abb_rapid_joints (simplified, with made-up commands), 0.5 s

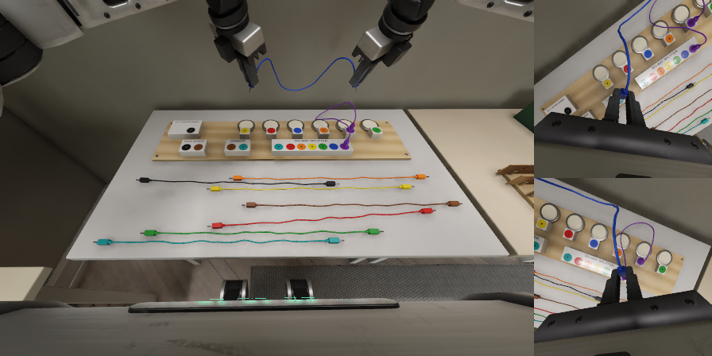R joints 106 46 -99 87 90 -75 8, 569 -236 243, 36 6 -93, 53 -84 15, 12. L joints 100 18 -90 73 92 -77 7, 571 32 245, 28 -20 -94, -74 -66 -8, 12. Torso joints 383. Base. Head -1 55. Camera 112 -1 466, 57 -1 -82, -1 -100 0
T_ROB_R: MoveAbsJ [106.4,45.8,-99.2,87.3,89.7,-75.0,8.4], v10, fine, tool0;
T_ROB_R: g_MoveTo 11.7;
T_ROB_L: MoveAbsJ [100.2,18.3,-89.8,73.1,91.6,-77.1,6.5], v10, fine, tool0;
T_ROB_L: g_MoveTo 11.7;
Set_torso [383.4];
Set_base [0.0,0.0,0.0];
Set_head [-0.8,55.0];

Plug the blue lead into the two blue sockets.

T_ROB_R: MoveAbsJ [98.3,55.5,-98.9,96.1,71.9,-50.0,32.1], v100, fine, tool0;
T_ROB_R: g_MoveTo 0.0;
T_ROB_L: MoveAbsJ [93.0,9.3,-91.7,73.1,69.5,-53.1,34.7], v300, fine, tool0;
T_ROB_L: g_MoveTo 0.0;
